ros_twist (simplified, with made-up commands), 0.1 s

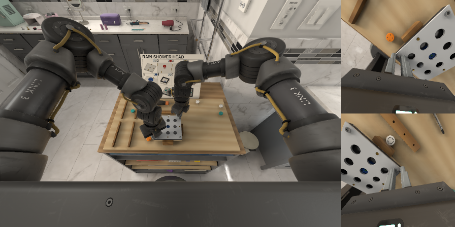R 506 -52 89, 0 0 -100, 83 -56 0, 15. L 376 81 89, 0 0 -100, 51 -86 -1, 15. Base. Head 0 54. Camera 123 0 647, 58 0 -81, 0 -100 0

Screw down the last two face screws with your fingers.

right_twist: {linear: {x: 0.000, y: 0.000, z: 0.000}, angular: {x: 0.01, y: 0.00, z: 2.11}}
right_gripper: {position: 0.015}
left_twist: {linear: {x: 0.000, y: 0.000, z: 0.000}, angular: {x: 0.00, y: 0.01, z: 2.17}}
left_gripper: {position: 0.015}
cmd_vel: {linear: {x: 0.000, y: 0.000}, angular: {z: 0.00}}
head: {pan: 0.00, tilt: 0.00}
